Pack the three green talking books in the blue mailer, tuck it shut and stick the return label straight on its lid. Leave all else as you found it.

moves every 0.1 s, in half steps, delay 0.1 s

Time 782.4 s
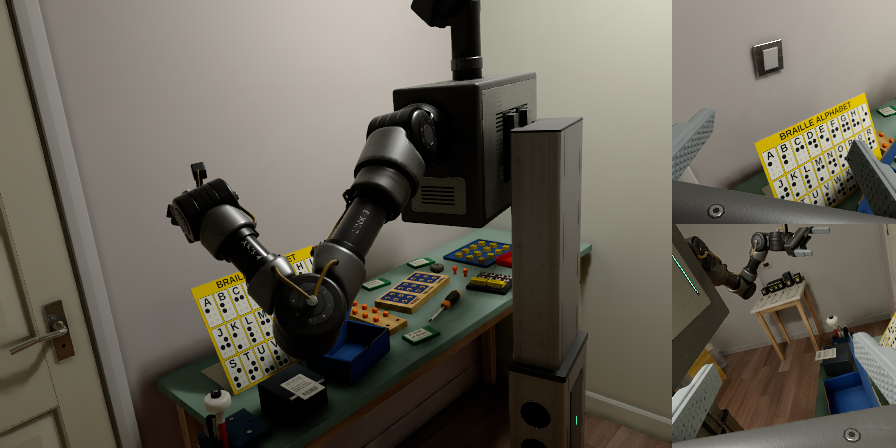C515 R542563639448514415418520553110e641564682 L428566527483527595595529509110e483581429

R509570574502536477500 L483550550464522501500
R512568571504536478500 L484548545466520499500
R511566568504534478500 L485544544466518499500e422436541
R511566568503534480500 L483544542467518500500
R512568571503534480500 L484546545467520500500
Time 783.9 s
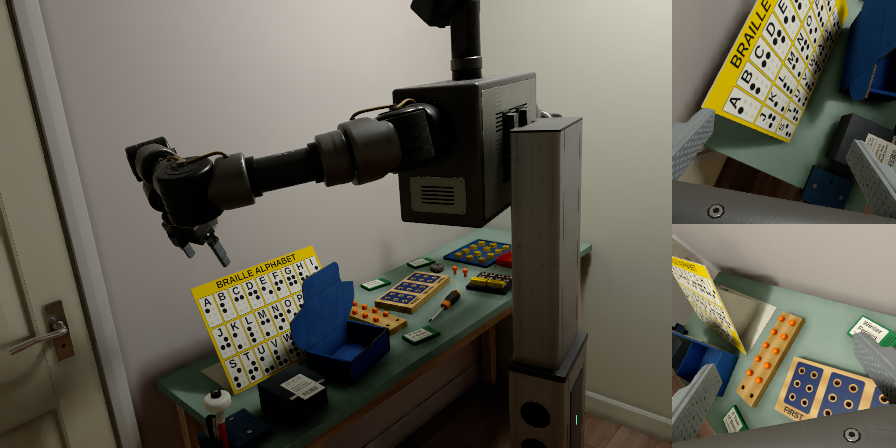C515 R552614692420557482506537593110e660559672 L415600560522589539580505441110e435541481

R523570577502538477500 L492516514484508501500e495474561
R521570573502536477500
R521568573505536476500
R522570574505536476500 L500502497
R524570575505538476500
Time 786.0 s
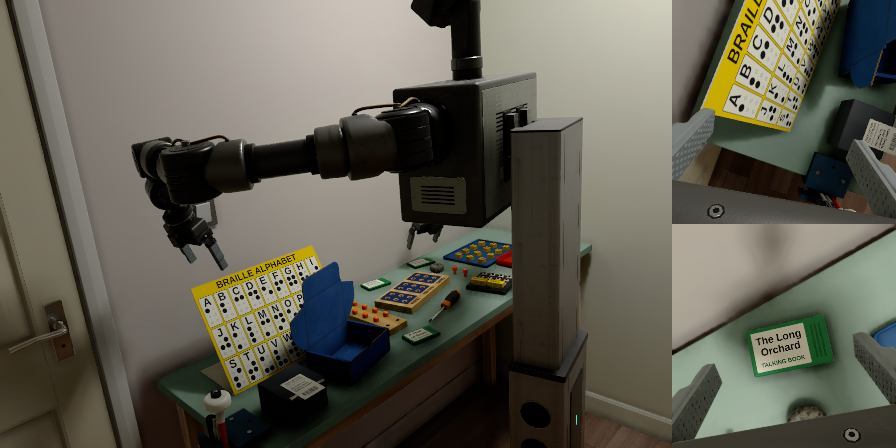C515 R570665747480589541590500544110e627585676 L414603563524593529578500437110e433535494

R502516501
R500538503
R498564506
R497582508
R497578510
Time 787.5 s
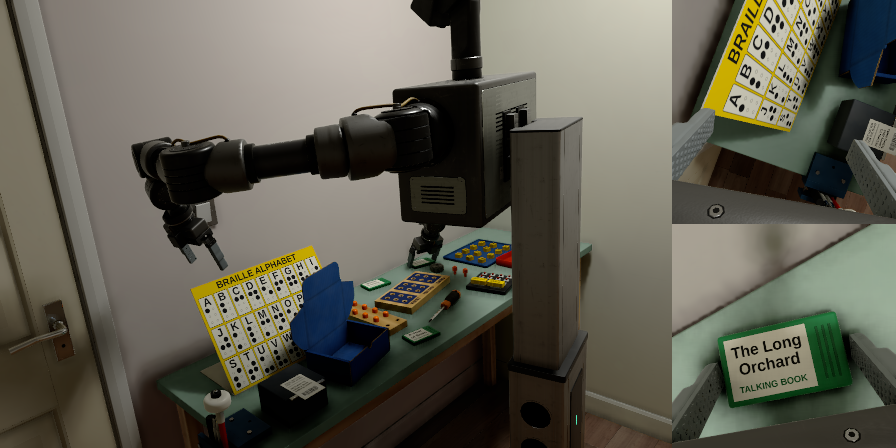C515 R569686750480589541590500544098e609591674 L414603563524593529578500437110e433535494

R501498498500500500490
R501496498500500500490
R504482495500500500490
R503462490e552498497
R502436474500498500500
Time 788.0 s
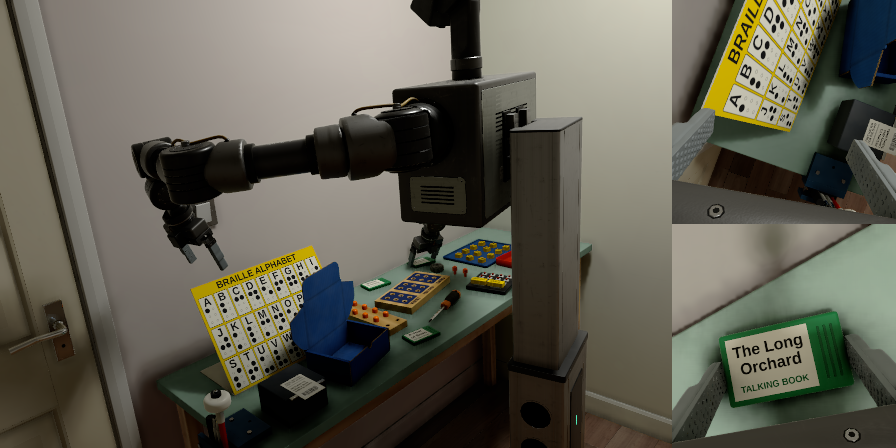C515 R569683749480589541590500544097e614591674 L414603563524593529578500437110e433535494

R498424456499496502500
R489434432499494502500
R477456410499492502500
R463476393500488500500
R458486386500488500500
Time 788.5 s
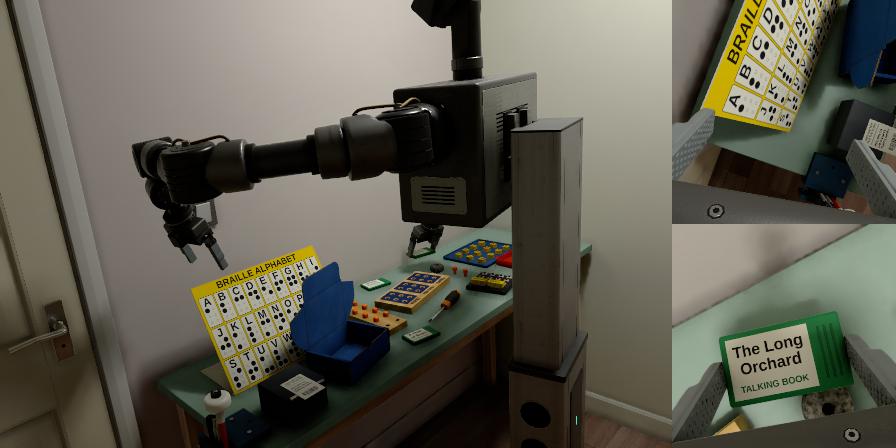C515 R565670732478589540587500549097e632589671 L414603563524593529578500437110e433535494

R454492381498488499500e525520474
R455494379497488500500e517524470
R455492379499488502500
R456492382500486500500
R456492382500488500500
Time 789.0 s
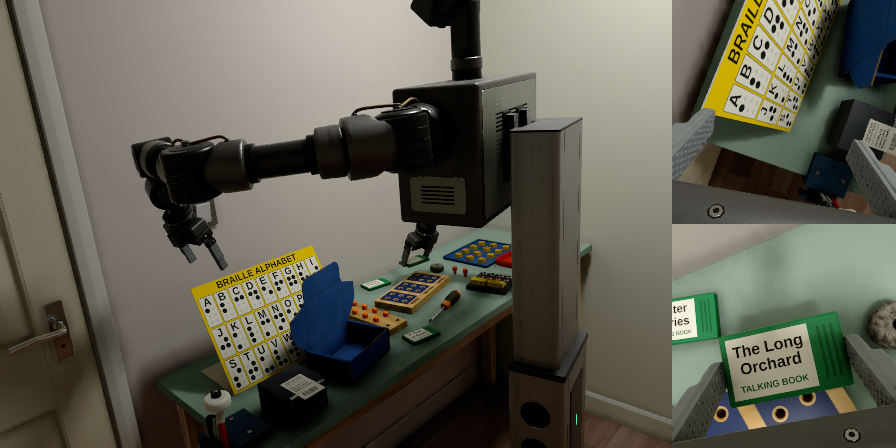C515 R556668707474589538583500556097e636592666 L414603563524593529578500437110e433535494

R454492384500488500500
R456494382500488500500
R454494384500488500500e478540466
R453492383498488499500e470546460
R452492384497490500500e464548458
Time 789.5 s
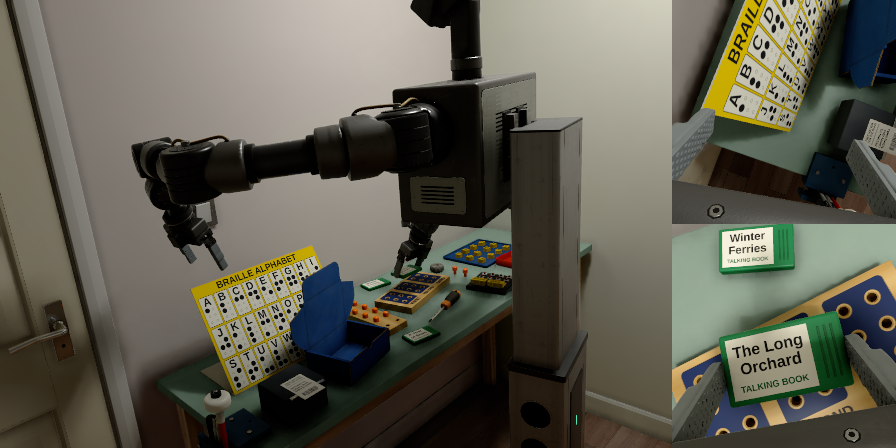C515 R545666679471589535577500564097e634599660 L414603563524593529578500437110e433535494

R448492386499490502500e459546457
R448496386500492500500
R448494386500492500500
R448494386500492500500
R445494387500490500500
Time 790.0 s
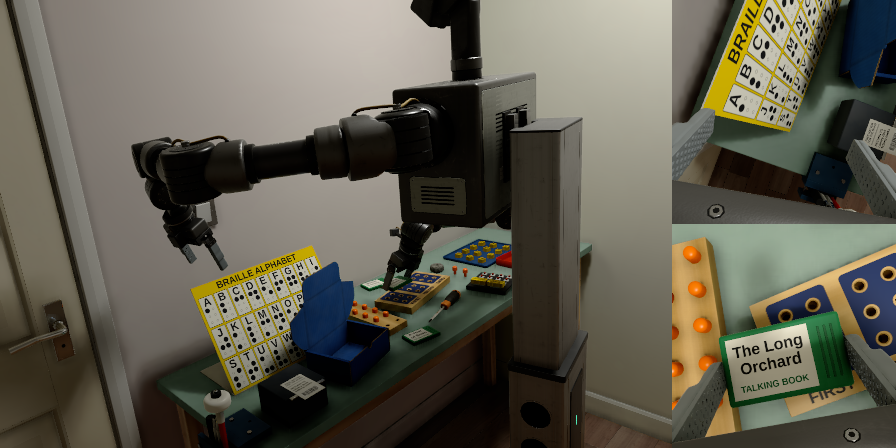C515 R533664652468589533572500570097e624611649 L414603563524593529578500437110e433535494

R446494388500490500500
R446494388499492502500
R448494386499492502500
R446494385500492500500
R446496385498492499500
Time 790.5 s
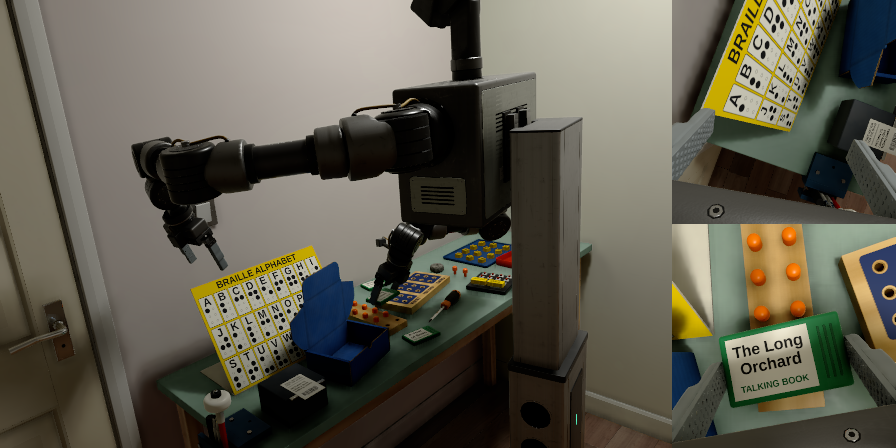C515 R520663624466589530566500575097e607616643 L414603563524593529578500437110e433535494

R446496385498492499500
R448494386500490500500
R448492386500490500500
R448492386499492502500
R448494386499492502500
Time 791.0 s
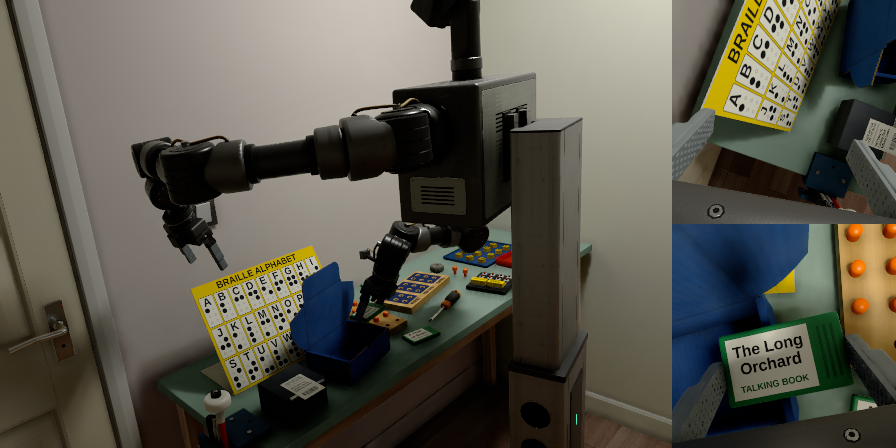C515 R507662597464589528561500579097e586619630 L414603563524593529578500437110e433535494

R451494391500492500500
R459494412500492500500
R471494436
R485498466
hold
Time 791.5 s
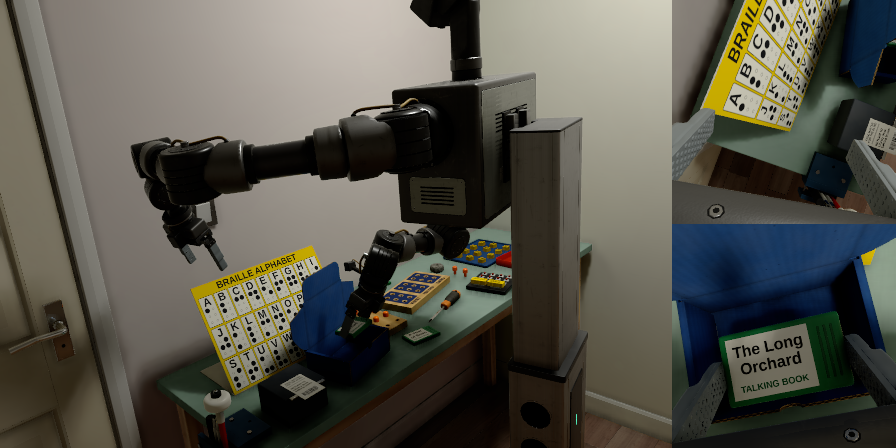C515 R497661575462589526557500582097e568617616 L414603562524593529578500437110e433535494

hold
hold
hold
R498514503
R494530505
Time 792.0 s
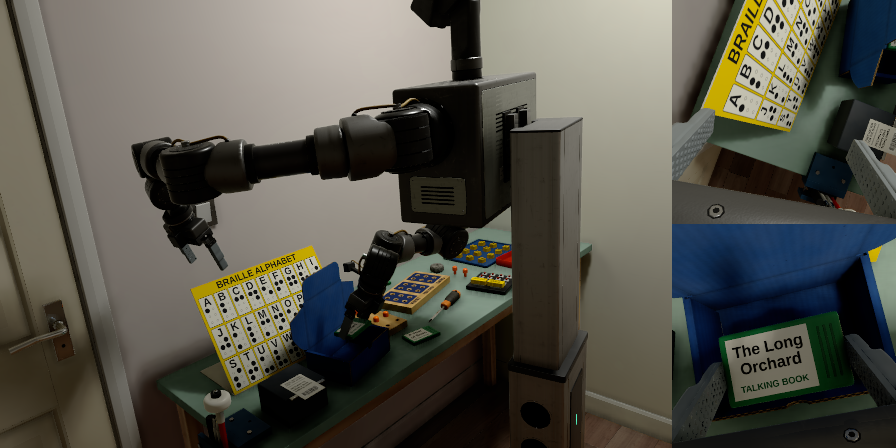C515 R497661575462589526557500582097e568617616 L414603562524593529578500437110e433535494

R488554509
R486570509498500499500
R483578512
R484572511
R487560510e476484509
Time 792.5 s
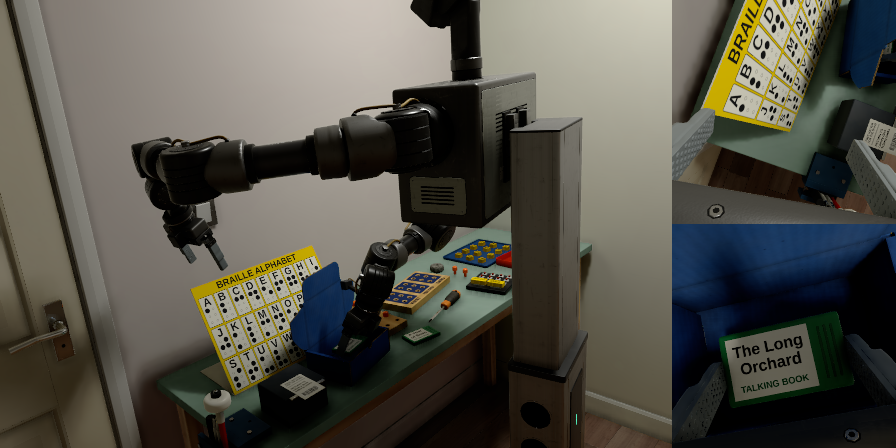C515 R493677578463589526557500582097e558611622 L414603563524593529578500437110e433535494

R491546508
R496530505
R498518503
hold
R498502499
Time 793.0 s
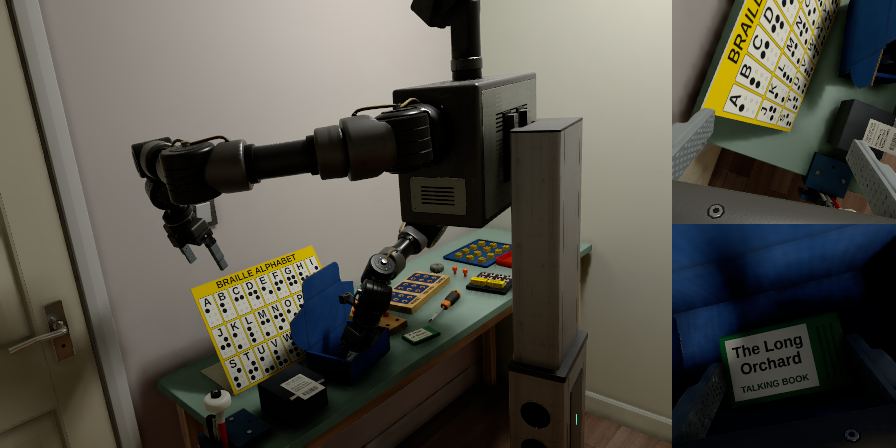C515 R492684579463589526557500582097e556610622 L414603563524593529578500437110e433535494

hold
hold
hold
R502500501500500500513
hold
hold
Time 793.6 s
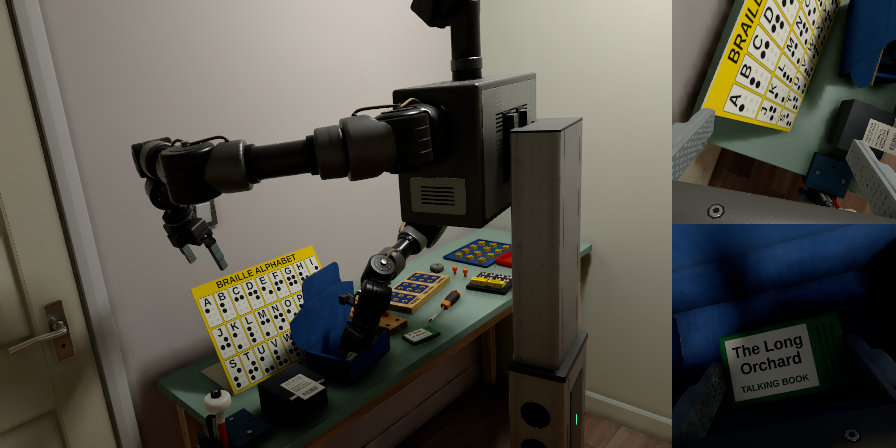C515 R492685579463589525557500582097e556610622 L414603563524593529578500437110e433535494

hold
hold
hold
R501490498
R505474496
R512446491
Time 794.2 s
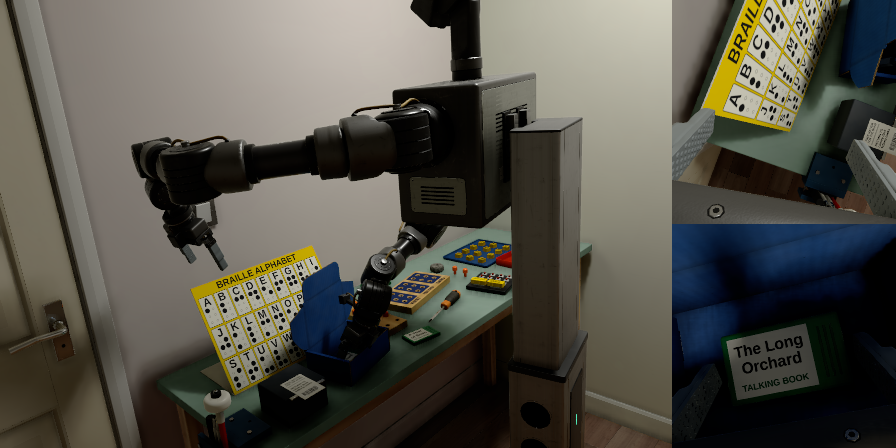C515 R492684579463589525557500582110e556610622 L414603563524593529578500437110e433535494

R520418487
R526404492
R530408507
R534432535503502500500
R540460567503504500500
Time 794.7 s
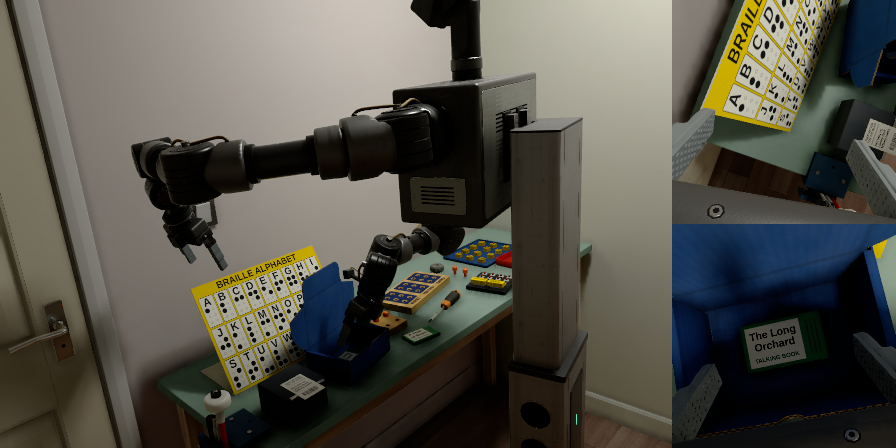C515 R498663579463589525557501582110e570617619 L414603562524593529578500437110e433535494

R546484592503506500500
R550496607500506500500
R550500610500508500500
R551502613500508500500
R549502609500506500500
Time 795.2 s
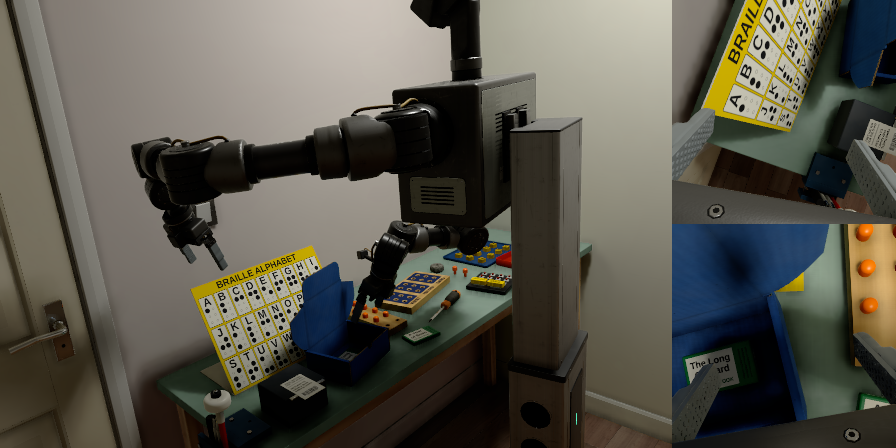C515 R508661601464589527561500579110e585620628 L414603563524593529578500437110e433536494

R548502610501506498500
R545502611501508498500
R542502611500508500500
R536502612500510500500
R531500613500510500500
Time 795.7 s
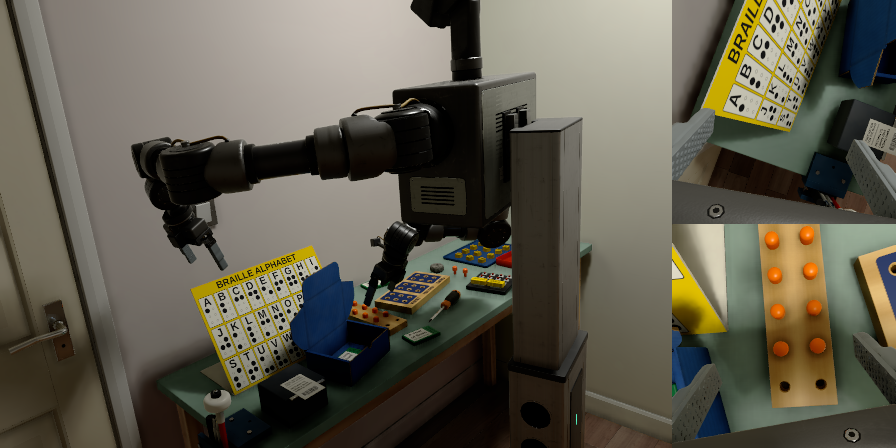C515 R519662627466590529565500576110e605619636 L414603563524593529578500437110e433535494

R523502617500514500500
R514502618500514500500
R506502619501516498500
R503504620501518498500
R499504619500518500500
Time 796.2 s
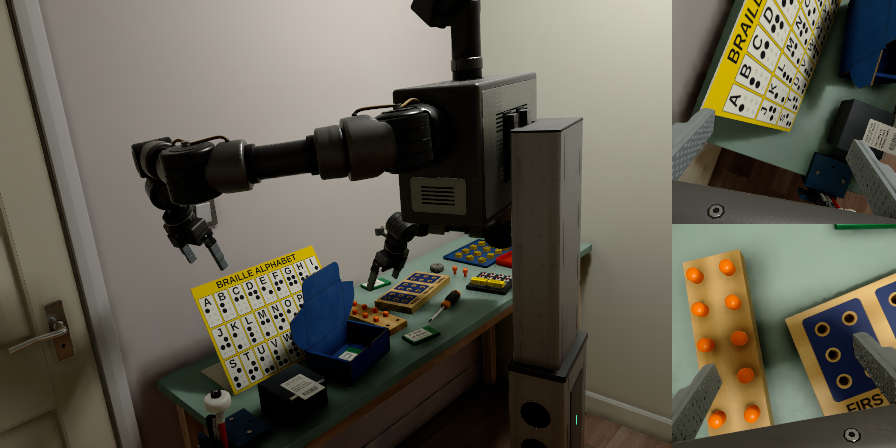C515 R523663655470590532573500568110e612620634 L414603562524593529578500437110e433535494

R498502620500518500500
R496502622500518500500e475482541
R496502622501520498500e474478548
R498504620501520498500
R497502618500518500500
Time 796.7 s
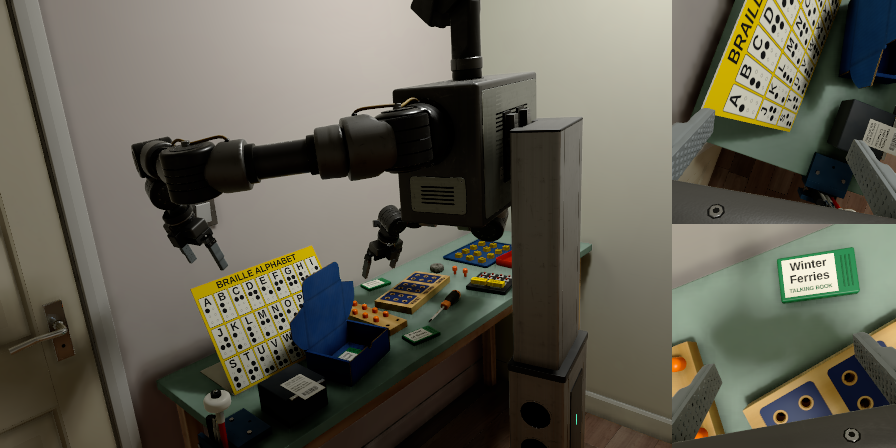C515 R522664684476590536583500556110e606616642 L414603563524593529578500437110e433535494

R498502606500516500500
R497502580500512500500
R500500547500508500500
R500500520
hold
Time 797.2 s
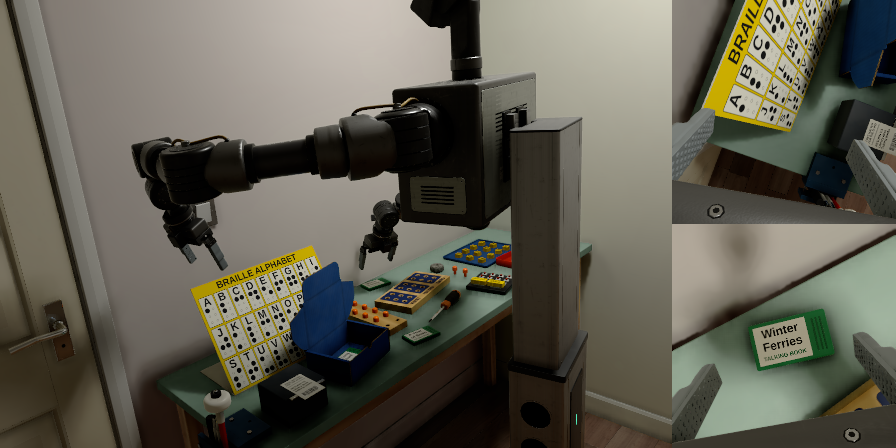C515 R522664703480590538588500547110e600610653 L414603563524593529578500437110e433535494

hold
hold
R502518501
R499540504500498500500
R498570509500496500500
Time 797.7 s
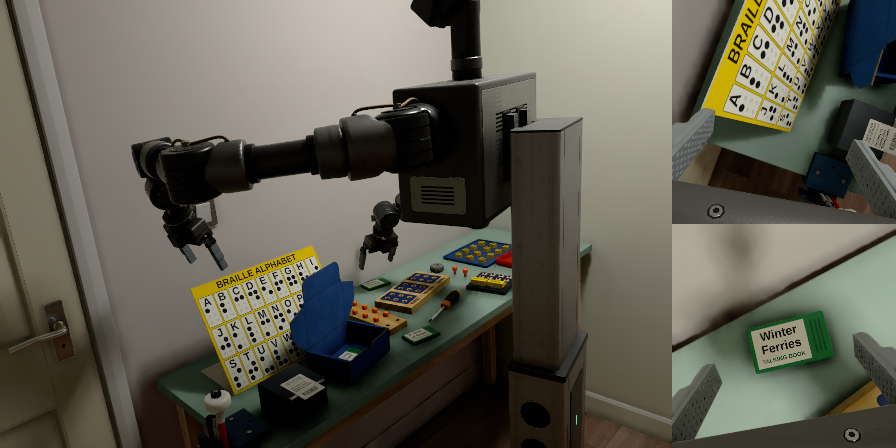C515 R522666704480590538588500547110e601610654 L414603563524593529578500437110e433535494

R498584513
R496582515500496500500
R496564512e478500499
R494542508502498501500
R498524503
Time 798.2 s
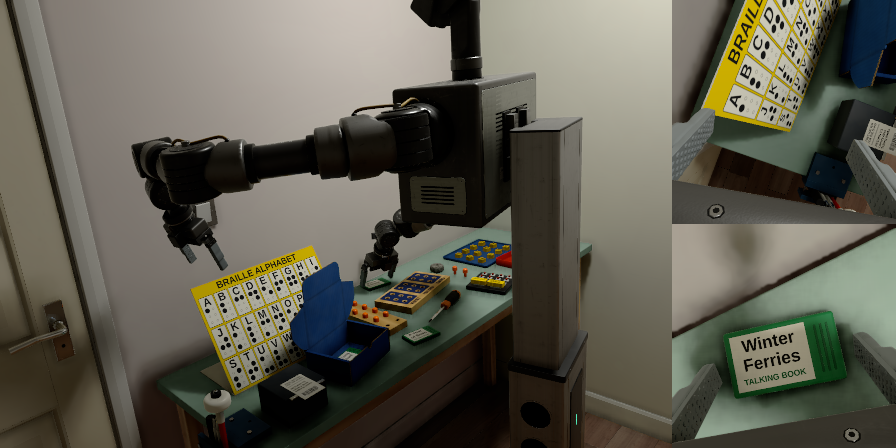C515 R521684707479590537587500549110e597608656 L414603563524593529578500437110e433535494

R499510502
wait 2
R500500500
hold
R500500500500500500460
R500500500500500500460
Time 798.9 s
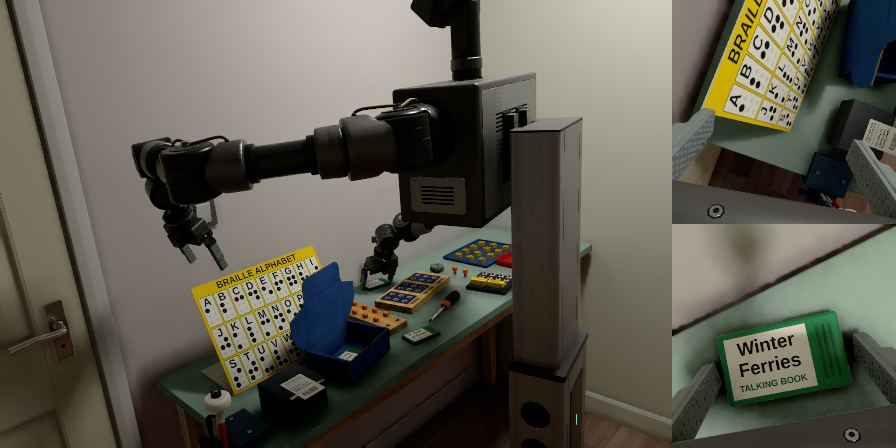C515 R521686707479590538587500549110e597608656 L414603563524593529578500437110e433535494

R500500500500500500460
R500500500500500500460
R500500500500500500490
R500500500500500500490
R502490497500500500490
R505472494
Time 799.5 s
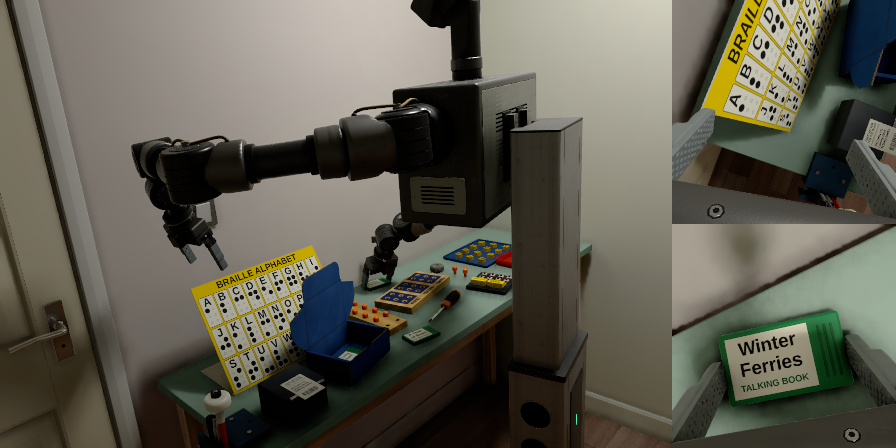C515 R521686707479590538587500549097e597608656 L414603563524593529578500437110e433535494

R506448482
R508428466
R507428443500496500500
R507444420498492499500
R505466396498488499500e529530452
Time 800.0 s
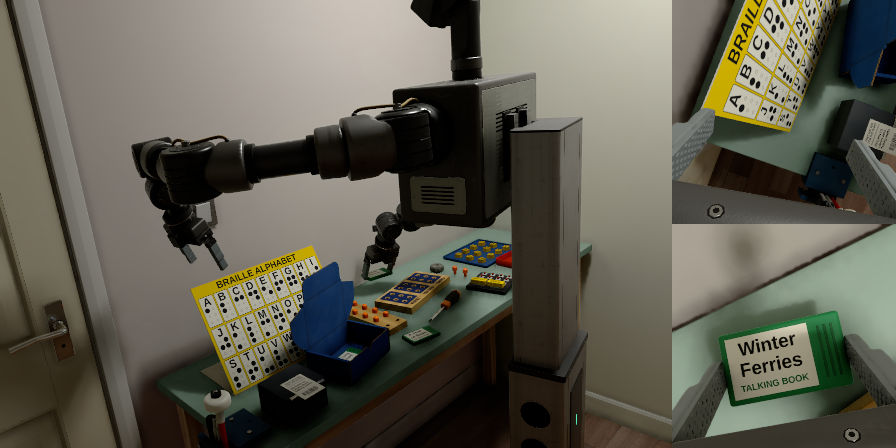C515 R522671697478590537586500551097e605610653 L414603563524593529578500437110e433535494

R502480384500488500500e528532446
R502488374500488500500e528530446
R502490374500486500500e526524452
R502492374500486500500
R500492373500486500500
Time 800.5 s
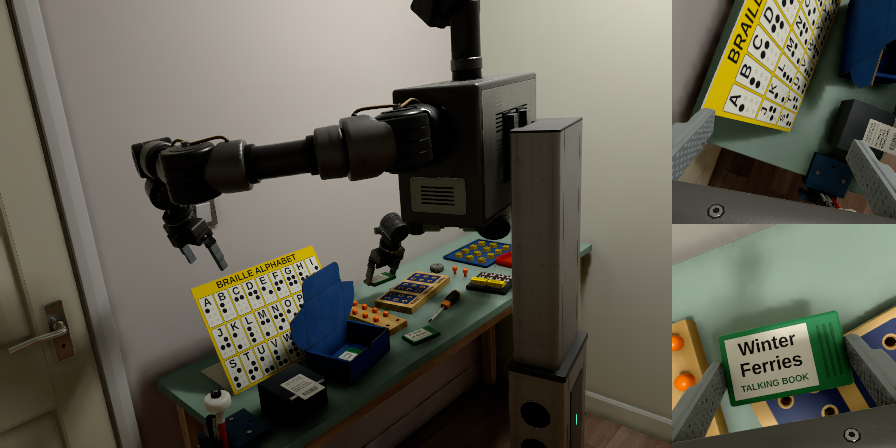C515 R523668672475590535581500559097e610616643 L414603563524593529578500437110e433535494

R502492374498486499500
R502490374498486499500
R502490374498486499500
R500490376500486500500
R496492378499486502500
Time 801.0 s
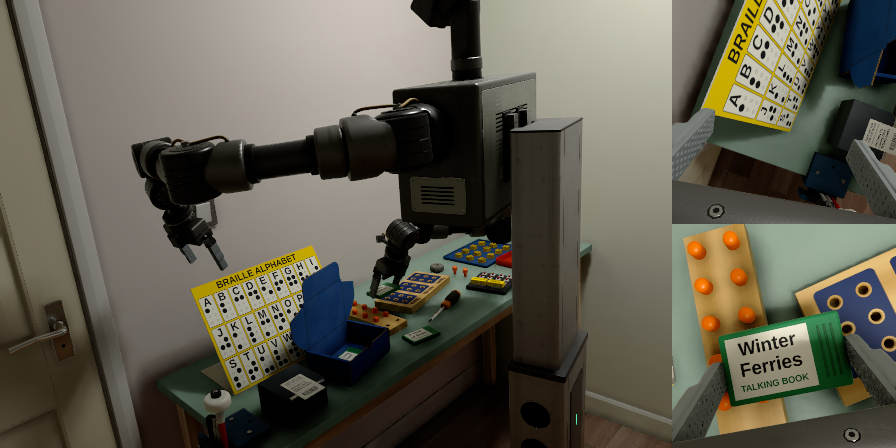C515 R523665639471590532573499569097e612618639 L414603563524593529578500437110e433535494

R491492378499486502500
R481492381498488499500
R473492382498488499500
R462492387500490500500
R452492390500490500500
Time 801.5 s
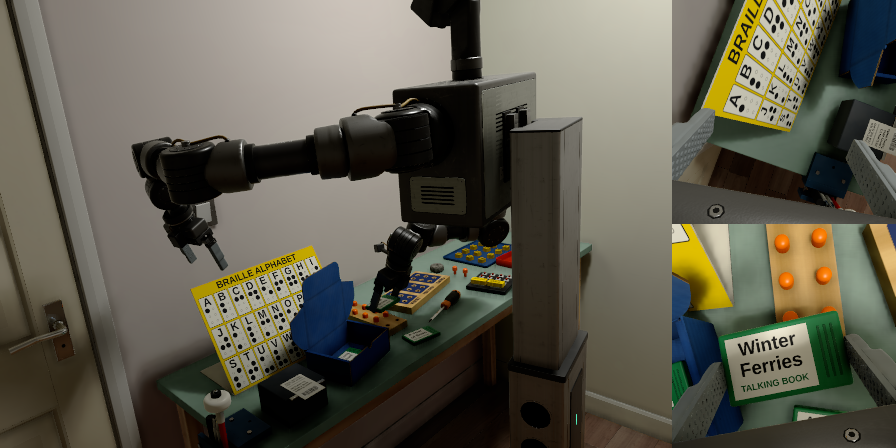C515 R520663613468590528566500575097e603619637 L414603563524593529578500437110e433535494

R442492394500490500500
R436494395498490499500
R432494397500490500500
R431492399500492500500
R437492411500492500500
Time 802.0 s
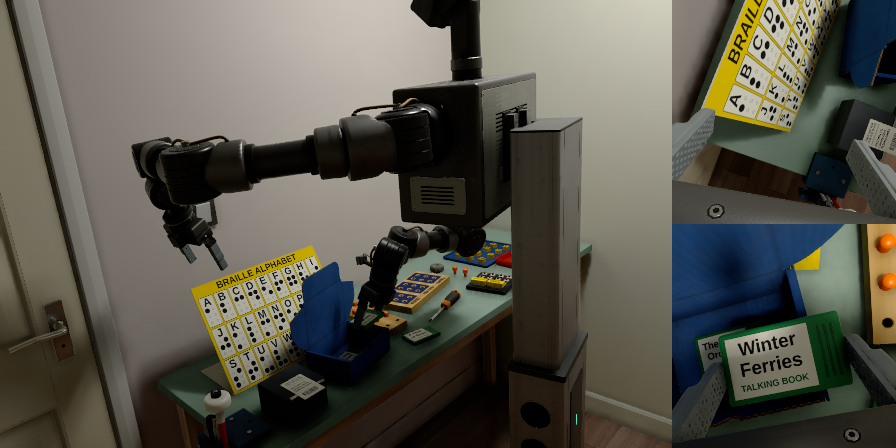C515 R505662588466590526560499580097e582620624 L414603563524593529578500437110e433535494

R453494430
R472498457499496502500
hold
R498498496
R502498501
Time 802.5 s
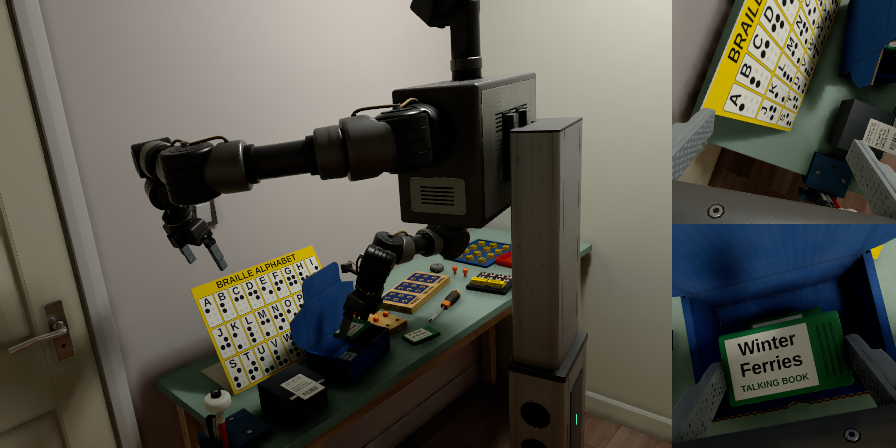C515 R497661575465590525557500582097e569618615 L414603563524593529578500437110e433535494

hold
R500504500
R496518505
R491538508
R486564512
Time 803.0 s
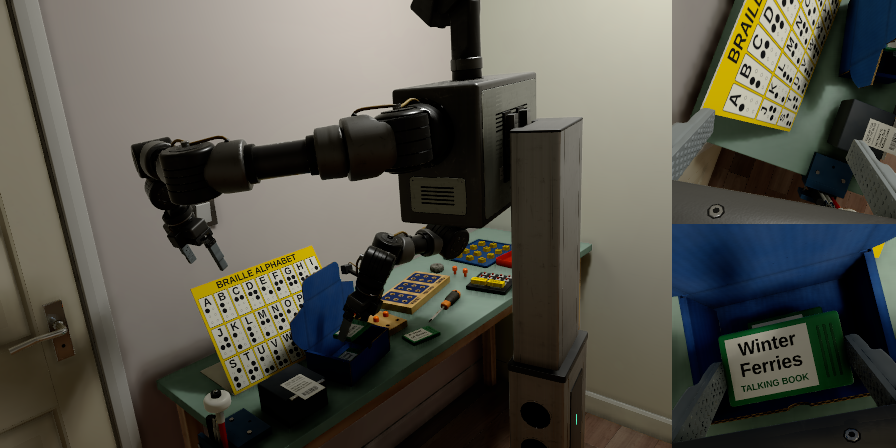C515 R496664576465590525557500582097e567617617 L414603562524593529578500437110e433535494

R482578514
R482578514498500499500
R484562511
R490542507e488492503
R495524504e494496501
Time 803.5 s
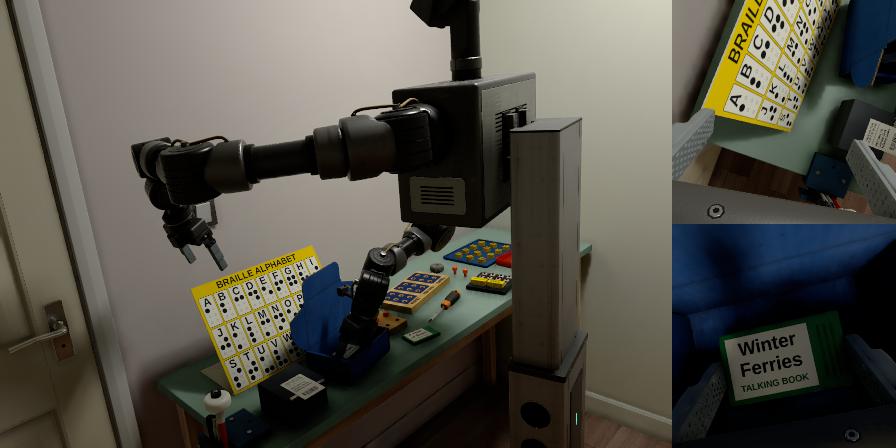C515 R492680579465590525557500582097e560613621 L414603563524593529578500437110e433535494

R499510502
hold
hold
hold
R500500500500500500513
hold
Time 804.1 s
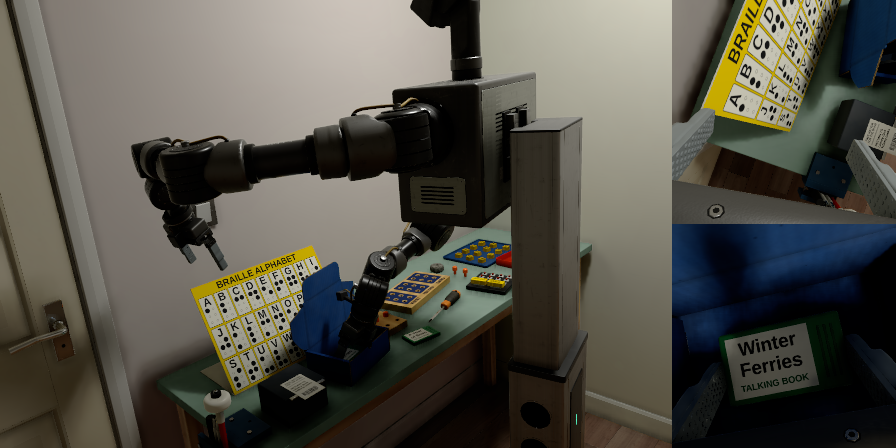C515 R492682579465591524557500582097e560612621 L414603563524593529578500437110e433535494

hold
hold
R503490500
R508474496
R516448489
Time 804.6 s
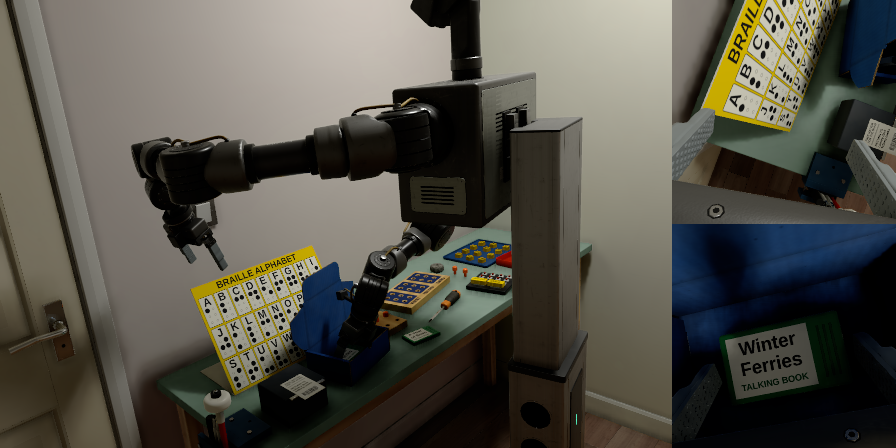C515 R492680579465591524557500582110e560613621 L414603563524593529578500437110e433535494

R524420485
R536412489500504500500
R550422503500508500500
R570448520501514498500
R588476536500520497500
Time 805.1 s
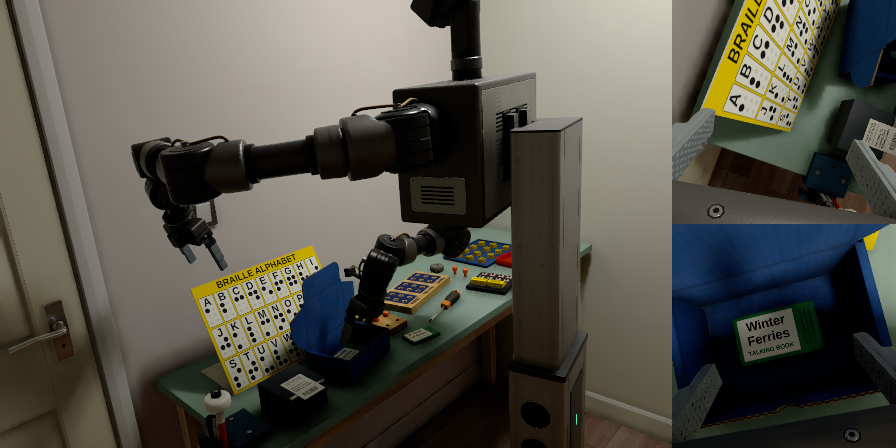C515 R500664577466591525559501580110e570618618 L414603562524593529578500437110e433535494

R603496547500526497500
R609506551498528499500e588512546
R612508554498528499500e589504551
R612510554497528498500e590500550
R611510552498528496500e591494545
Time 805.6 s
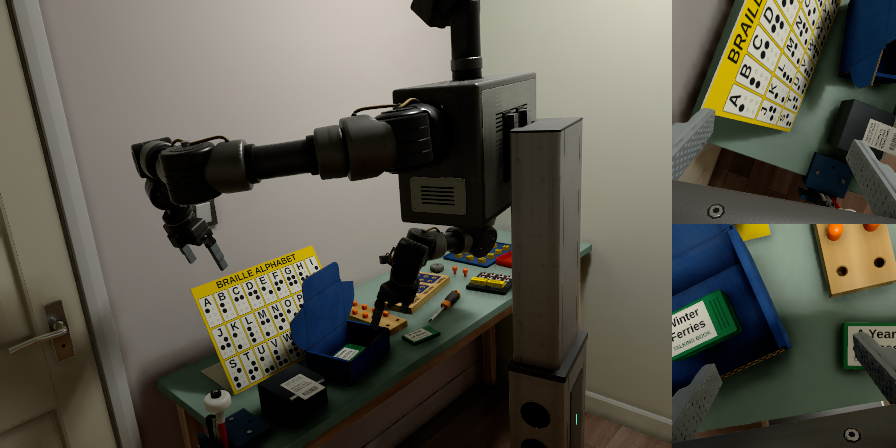C515 R524663589473591530575501566110e590622624 L414603563524593529578500437110e433535494

R607510550498526496500
R594506545498524496500
R572506534500518497500
R546504522498512499500
hold
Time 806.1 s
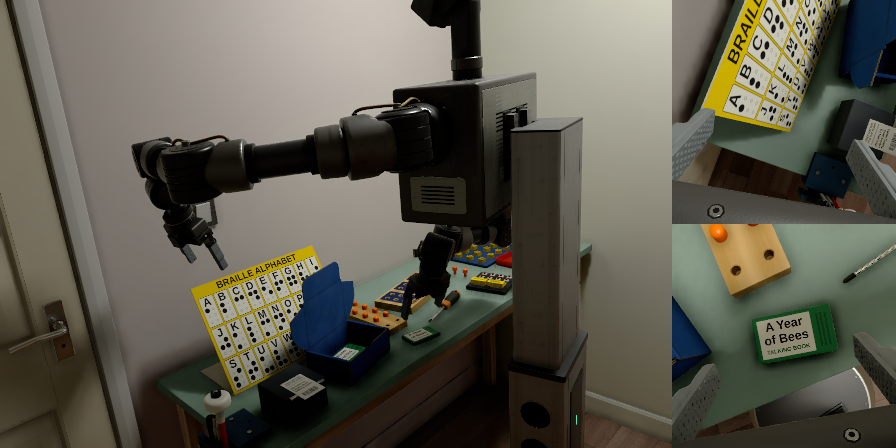C515 R546665599481593533586500551110e610620634 L414603563524593529578500437110e433535494

hold
R498500499501500498500
R500500500
hold
R502502501
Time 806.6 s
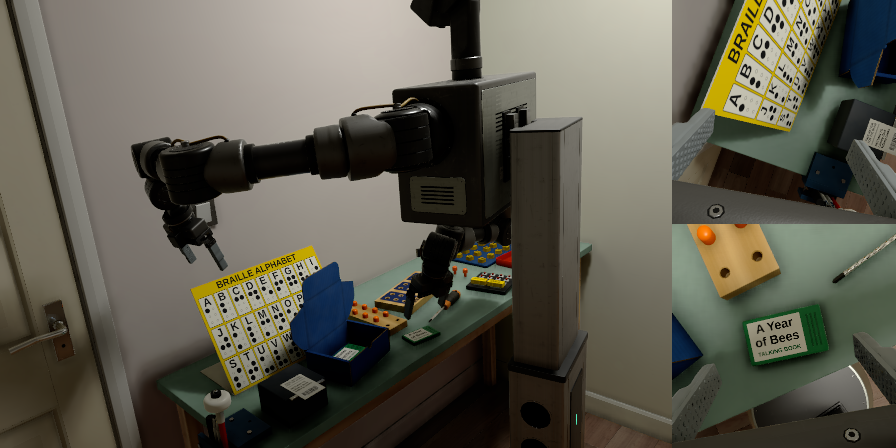C515 R548665600482593533587500550110e612619635 L414603562524593529578500437110e433535494

R498518503
R494538508
R492566514
R491582516
R491582516
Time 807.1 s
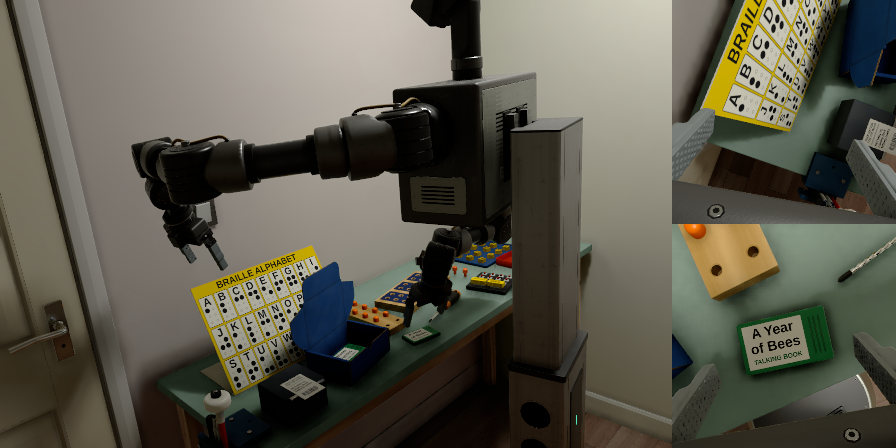C515 R547673601482593533587500550110e609618638 L414603562524593529578500437110e433535494

R492566511
R495542506
R499526504
hold
hold
